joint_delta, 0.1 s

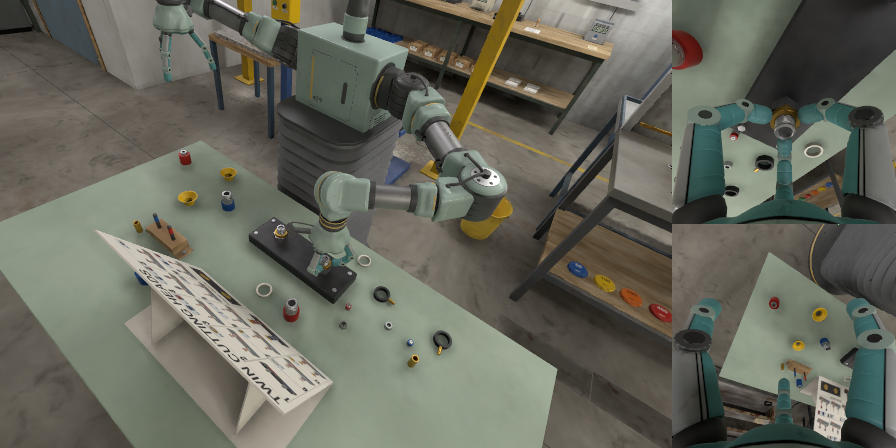R joints 123 68 -89 119 -120 143 89, 345 -350 310, 0 0 -100, 0 100 0, 142, tips 0 -82 147, 71 41 147, -71 41 147. L joints 83 56 -91 113 -128 102 -88, 445 283 53, 0 0 -100, -41 -91 0, 32, tips 0 26 132, 21 -11 132, -20 -11 132. Torso joints 345. Base. Camera 863 527 685, -62 -34 -71, -60 79 13

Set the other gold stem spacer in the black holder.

R500500500501500500500500 L545514509503522545495510t500506500i506496500m494496500 B500500500
